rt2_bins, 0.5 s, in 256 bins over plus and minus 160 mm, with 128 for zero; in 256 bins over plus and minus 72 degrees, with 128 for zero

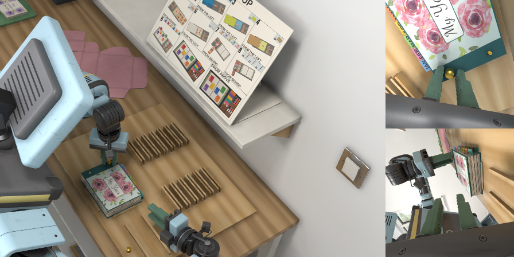R 451 -211 114, -17 97 -15, 0 -15 -99, 24. L 455 53 64, 1 1 -100, -76 65 0, 21. Base. Camera -64 -922 1380, 45 53 -72, 82 -57 10

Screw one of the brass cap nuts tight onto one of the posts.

0 128 128 128 128 128 128 199 128 128 128 128 128 120 234 128 128 128
